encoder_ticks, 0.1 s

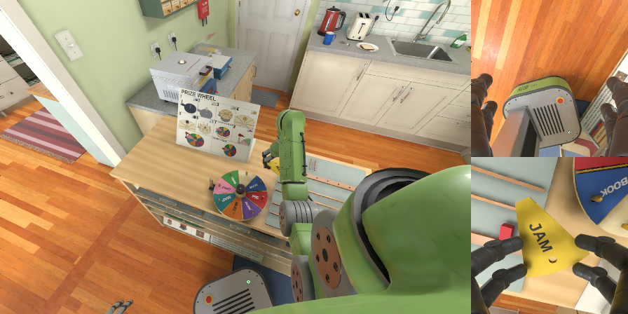R joints 22 -8 59 62 119 149 29, 477 -337 965, 1 -2 -100, 37 93 -1, 54, tips 18 -34 136, 18 35 137, -18 35 137, -18 -35 136. L joints 69 -14 -9 104 151 96 -116, 163 428 688, 0 0 -100, 95 -30 0, 126, tips 18 74 147, 18 -74 147, -18 -74 147, -18 74 147. Torso joints 774. Base. Head -20 52. Camera 102 9 1616, 58 -23 -79, -34 -94 2
2301,1960,2724,2751,3405,3745,2372,54,18,-34,136,18,35,137,-18,35,137,-18,-35,136,2832,1894,1942,3232,3765,3137,733,126,18,74,147,18,-74,147,-18,-74,147,-18,74,147,774,0,0,2048,1821,2641

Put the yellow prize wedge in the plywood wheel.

2230,1951,2724,2764,3401,3757,2699,38,18,-29,135,18,25,135,-18,25,135,-18,-25,134,2833,1895,1941,3229,3766,3134,733,126,18,74,147,18,-74,147,-18,-74,147,-18,74,147,775,0,0,2048,1821,2641
